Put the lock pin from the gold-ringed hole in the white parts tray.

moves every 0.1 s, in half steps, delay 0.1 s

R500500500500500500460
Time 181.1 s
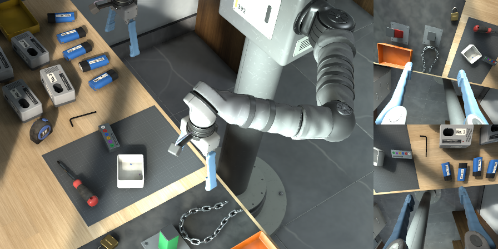C550 R481828608500600500437500578124e466772690 L536816479500600500437500578124e617769486

R499502488500500500460
R498508470500500500460
R493516440
R491524409500498500500
R488534385
R487542373
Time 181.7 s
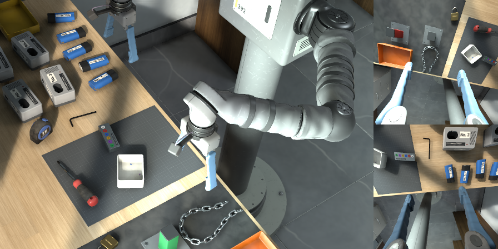C550 R480831598500600501437500578120e464773677 L536816479500600500437500578124e617769486

R488550368498498501460
R485556367498498501475
R486564369e518552381
R487570373e524558385
R488580385
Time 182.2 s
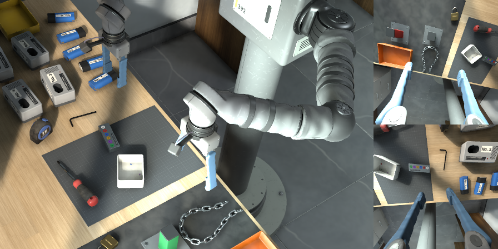C550 R476842571501600501436500577060e466781653 L536816479500600500437500578124e617769486

R489586397497498503500
R490592413
R493590431
R494586450
R496580466
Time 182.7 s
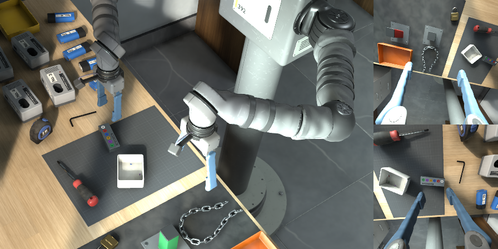C550 R475859554501600501435500576060e472792637 L536816479500600500437500578124e617769486

R498570478
R498558486498498501500
R498544492
R499530496
R499518498
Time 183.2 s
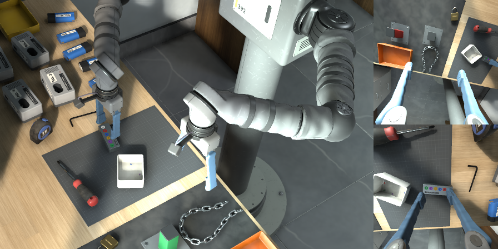C550 R474870551500600500435500576060e475799634 L536816479500600500437500578124e617769486

R500510500
hold
hold
hold
R500512500500500500460
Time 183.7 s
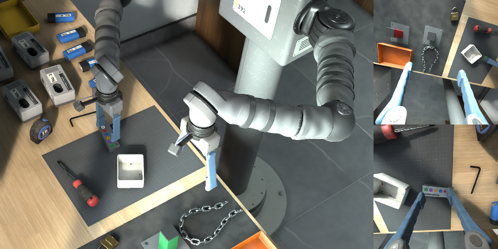C550 R474871551500600500434500576060e475800634 L536816479500600500437500578124e617769486

R501524502500500500460
R501536502500500500460
R500538500
R500534500
R502526499500500500465
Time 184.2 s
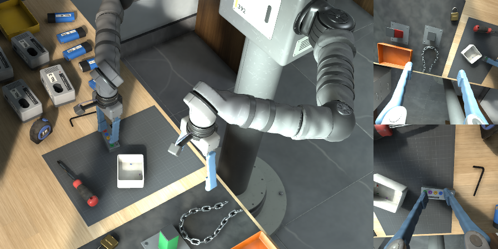C550 R475878551500600500435500576020e476803634 L536816479500600500437500578124e617769486

R500518500
R500512500
R500510500
R500510500
hold
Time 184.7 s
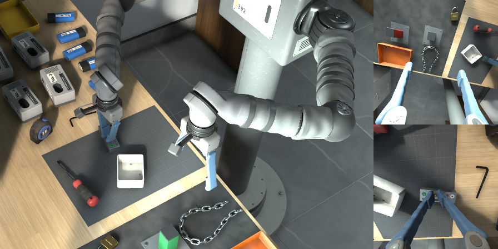C550 R475879551500600500435500576007e477804634 L536816479500600500437500578124e617769486

hold
hold
hold
R500506500500500500495
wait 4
R502504499500500500494
hold
R502502499
R502500499
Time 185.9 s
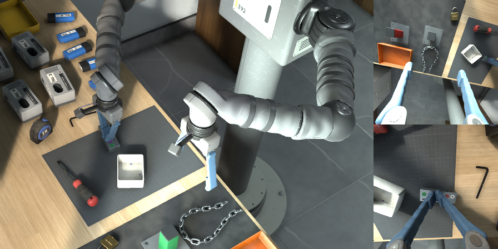C550 R474880551500600500435500576000e477804634 L536816479500600500437500578124e617769486

R502496499
R502494499
R502488499
R500482500
R500470500
R498456501
R500444500
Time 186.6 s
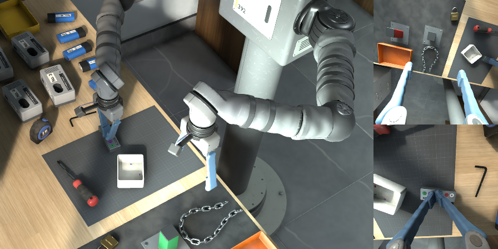C550 R475877551500600500435500576000e476802634 L536816479500600500437500578124e617769486

R500444500
R500458500
hold
hold
hold
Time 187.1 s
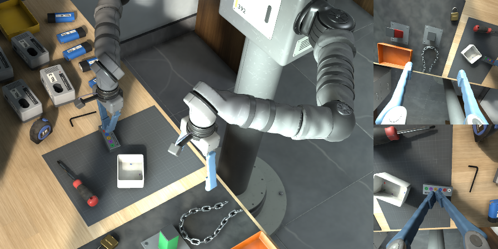C550 R475868551500600500435500576000e475798635 L536816479500600500437500578124e617769486

hold
R507496488
R517492472
R533490447
R545490425
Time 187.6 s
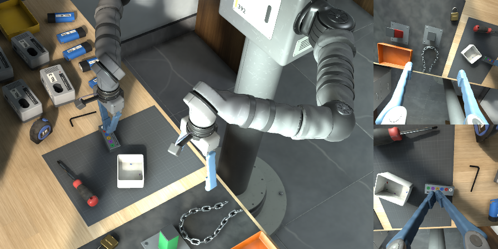C550 R477867546500600500435500576000e476797631 L536816479500600500437500578124e617769486

R558494404
R565496392
R566502390
R566508394
R555526409
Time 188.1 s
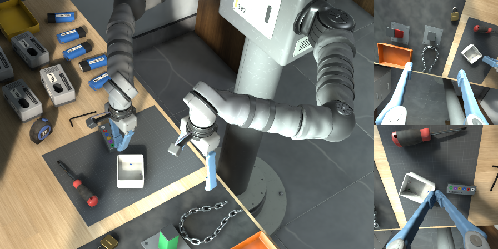C550 R488867528501600501435500576000e489796611 L536816479500600500437500578124e617769486

R544542427
R528558453
R514564475
R506560490
R501552496
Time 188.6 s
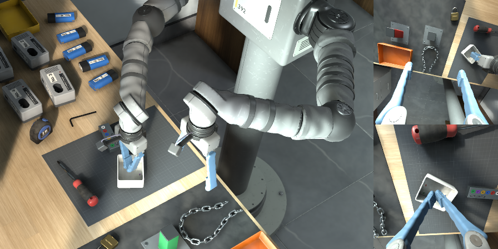C550 R494878519500600501435500576000e502800601 L536816479500600500437500578124e617769486

R499538498
R499526498
R500514500
hold
hold
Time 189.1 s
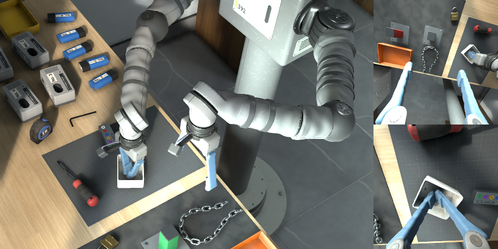C550 R494882518500600500435500576000e504802600 L536816479500600500437500578124e617769486

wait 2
R500500500500500500510
hold
R500498500
R500486500
R500466500
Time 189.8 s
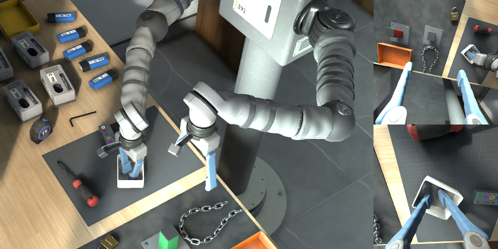C550 R494882519500600500435500576016e504802600 L536816479500600500437500578124e617769486

R500432500500500500492
R500400500
R500376500
R501368502500500500519
R500386500
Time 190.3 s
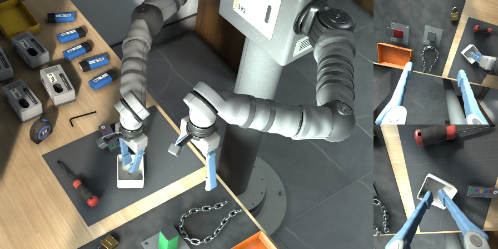C550 R494866518500600500435500576011e498794602 L536816479500600500437500578124e617769486

R501412502
R500448500
hold
R500490500
hold
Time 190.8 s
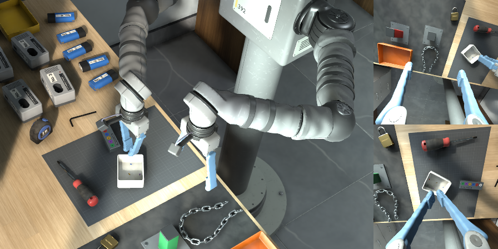C550 R494852518500600500435500576006e496788602 L536816479500600500437500578124e617769486

hold
hold
hold
hold
hold
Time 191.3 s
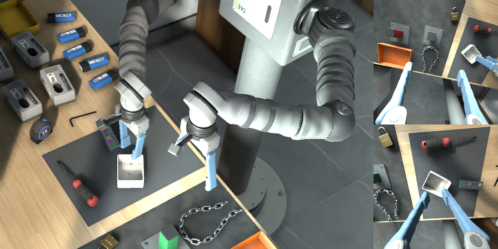C550 R494852518500600500435500576035e496788602 L536816479500600500437500578124e617769486

hold
hold
hold
hold
hold
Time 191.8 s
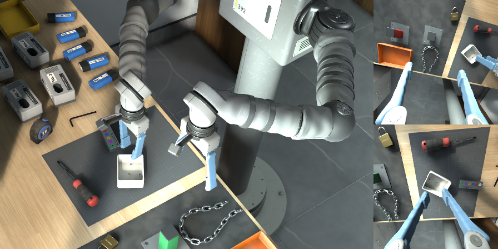C550 R494852518500600500435500576035e496788602 L536816479500600500437500578124e617769486

done
